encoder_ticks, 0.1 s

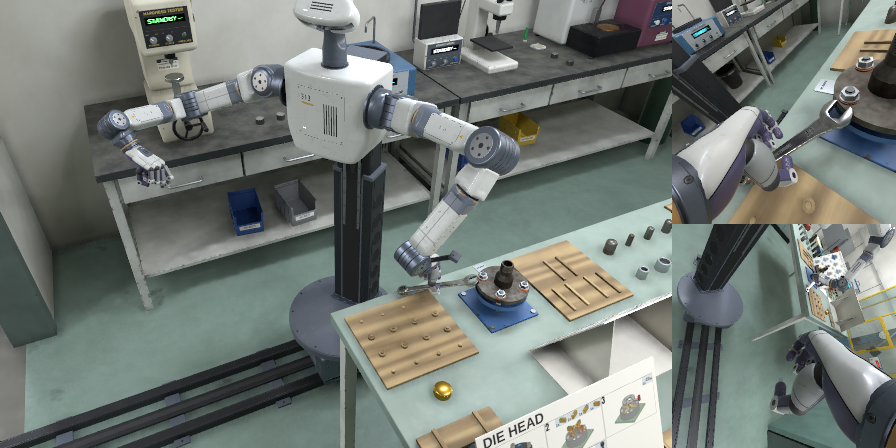R joints 17 65 -5 92 -74 99 76, 440 -421 993, 24 9 -97, -36 93 0, 22, tips 16 21 107, 17 72 108, 7 44 74, -10 40 66, -22 39 60. L joints -67 116 14 109 106 -71 -128, 243 457 852, -11 30 -95, 95 32 0, 16, tips 17 -25 106, 17 -69 108, 6 -43 74, -10 -40 66, -21 -39 60. Torso joints 751. Base. Camera 1307 775 1906, -67 -41 -61, -52 85 -1
2240,2791,1994,3096,1206,3179,2914,22,16,21,107,17,72,108,7,44,74,-10,40,66,-22,39,60,1288,3373,2208,3287,3258,1239,590,16,17,-25,106,17,-69,108,6,-43,74,-10,-40,66,-21,-39,60,751,0,0,2048

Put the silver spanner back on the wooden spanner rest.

2241,2791,1994,3095,1206,3179,2914,22,16,22,107,17,73,108,7,44,74,-10,40,66,-21,39,60,1284,3419,2165,3273,3293,1295,568,17,17,-25,106,17,-69,108,6,-43,74,-10,-41,66,-21,-39,60,751,0,0,2048
